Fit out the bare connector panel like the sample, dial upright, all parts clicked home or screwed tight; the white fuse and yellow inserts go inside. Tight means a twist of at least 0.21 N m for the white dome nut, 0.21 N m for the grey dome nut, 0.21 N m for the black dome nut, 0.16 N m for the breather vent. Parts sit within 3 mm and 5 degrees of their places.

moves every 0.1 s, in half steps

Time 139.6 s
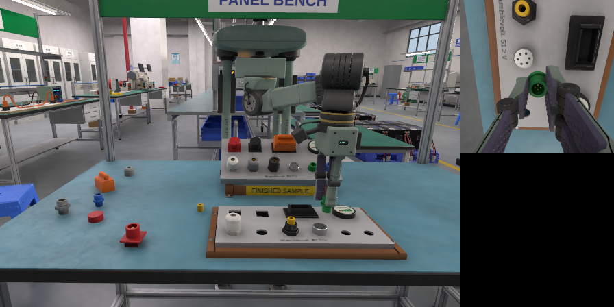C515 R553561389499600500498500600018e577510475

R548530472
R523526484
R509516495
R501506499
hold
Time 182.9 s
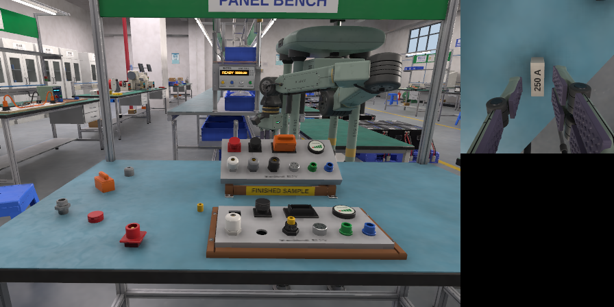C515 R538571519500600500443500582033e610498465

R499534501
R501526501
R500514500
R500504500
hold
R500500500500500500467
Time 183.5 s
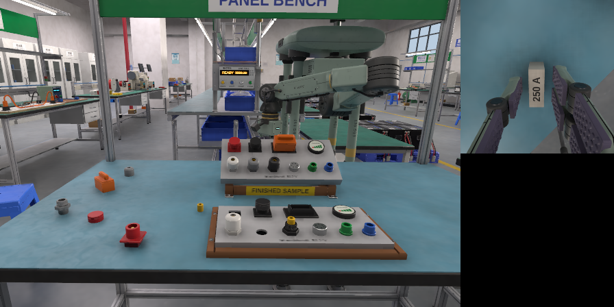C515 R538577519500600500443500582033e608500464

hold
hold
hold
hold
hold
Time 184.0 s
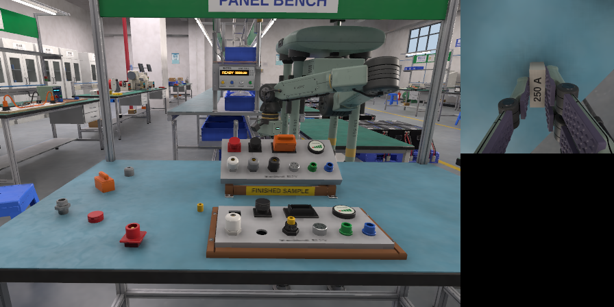C515 R538577519500600500443500582016e608500464

hold
hold
hold
hold
R500474500
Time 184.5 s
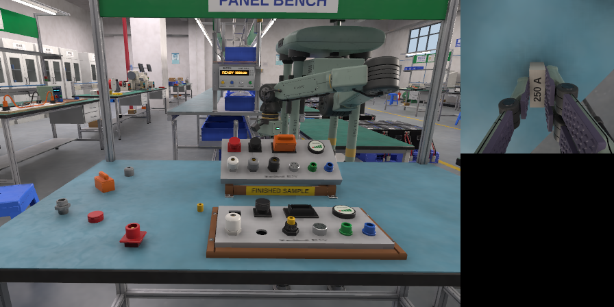C515 R538577519500600500443500582015e608500464

R499446496500504500500
R495422489500508500500
R486408480500510500500
R478404465499512499500e507480507
R472412452500512497500e501488504
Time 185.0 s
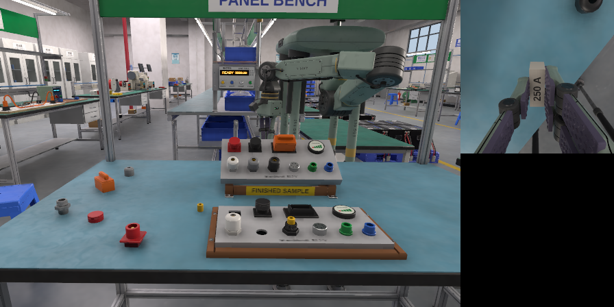C515 R535556515499600500449500586015e612494467

R468424440501512499500
R464432430500512500500
R464442421499512501500
R465450413497514500500
R468462407497514500500
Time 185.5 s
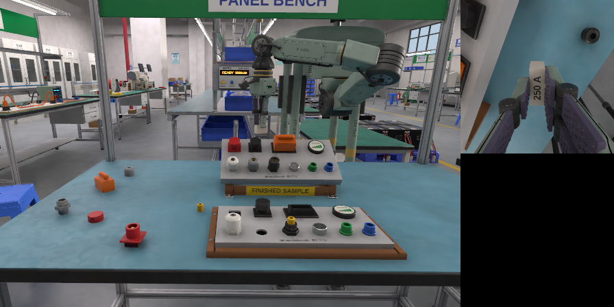C515 R526538495500600501460499592015e611492467

R471470401497512500500
R478476397500512500500
R482484396499512501500
R489492395499512501500
R498498392497512500500
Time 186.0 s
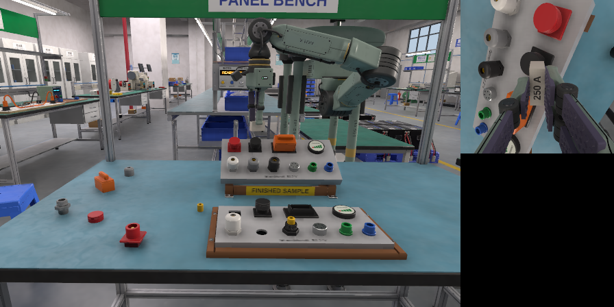C515 R521532471500600501470499595015e608494466

R503506393497512500500
R509512393497512500500
R518518393497514500500
R523522399497514500500
R529528402499512501500
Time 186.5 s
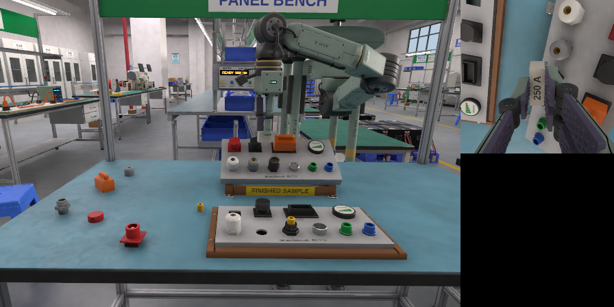C515 R525535439500600501483499598015e607499465

R534534405499512501500
R540542408497512500500
R541548412497512500500
R541556421499512499500
R541566426499512499500
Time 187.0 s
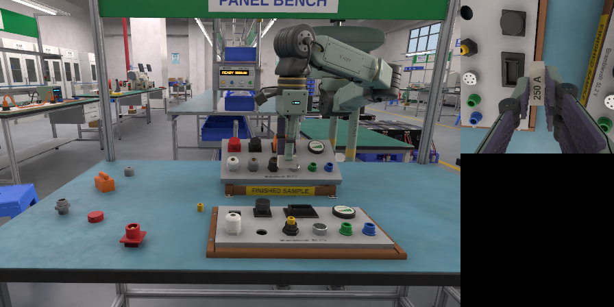C515 R535546416500600501494499600015e609506463

R536572442497512500500
R527572458499510501500
R515556478
R504536493497502500500
R501518499499502499500
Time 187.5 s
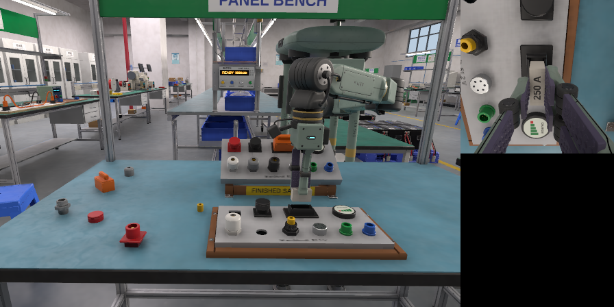C515 R541562406500600500501500600015e611514462

hold
hold
hold
R500508500
R500516500
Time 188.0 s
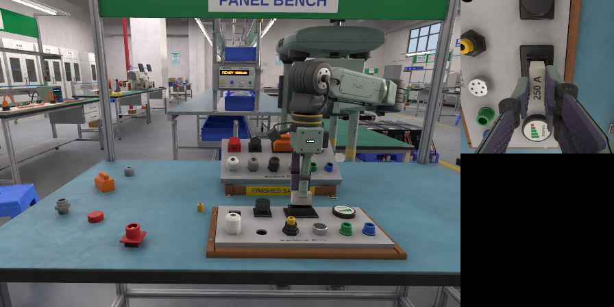C515 R541563406500600500502500600015e611514461

R503518500500498500500
R501516501
R500518500
R500518500
R500510500
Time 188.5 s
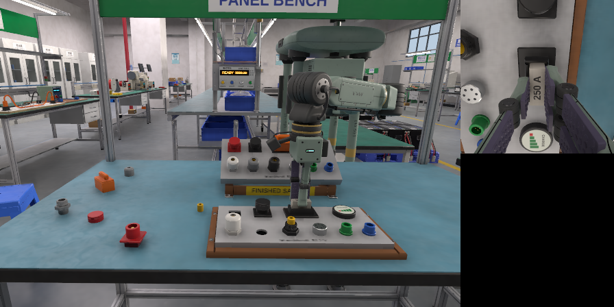C515 R541569406500600500501500600015e612517461

hold
hold
R500502500500500500510
hold
hold
hold
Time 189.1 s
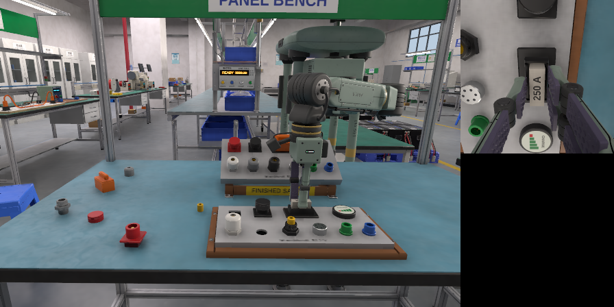C515 R541569406500600500501500600025e612517461

hold
hold
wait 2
R499472501500496500521
R498444507500492500500e497480503
R491422531500482500500
